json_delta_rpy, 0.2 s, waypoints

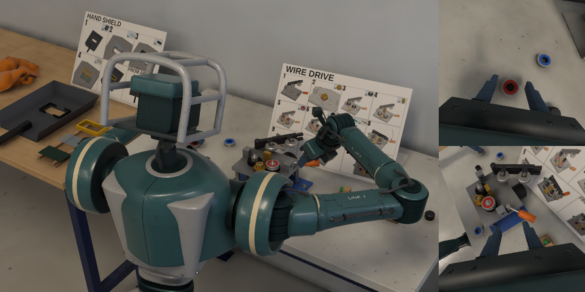R 514 -162 155, 31 49 -82, 85 -53 0, 45. L 677 287 37, 57 -26 -78, -43 -90 -1, 58. Base. Camera -995 -629 1268, 74 37 -56, 41 -91 -6

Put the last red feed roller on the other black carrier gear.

{"right": {"position": {"x": -0.1, "y": 0.1, "z": -0.1}, "rotation": {"roll": 0.1, "pitch": 0.0, "yaw": 0.1}}, "left": {"position": {"x": -2.2, "y": -0.2, "z": -15.9}, "rotation": {"roll": 0.2, "pitch": 0.5, "yaw": 0.7}}, "base": {"forward": -0.2, "left": 0.0, "turn_left": 0.0}}
